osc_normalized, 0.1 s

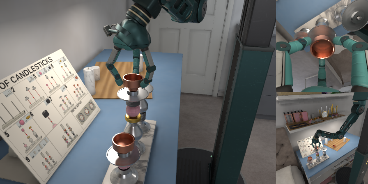R 267 470 1030, 0 0 -100, -83 -56 0, 58, tips 0 -37 152, 33 19 152, -32 19 152. Base. Camera 112 1040 1285, 21 -87 -45, -97 -24 1

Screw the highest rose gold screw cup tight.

[0.000, 0.000, 0.000, -0.001, 0.000, 0.008, 0.35, 0.000, 0.000, 0.000, 0.000, 0.000, 0.000, 0.000, 0.000, 0.000, 0.000, 0.000, 0.000]
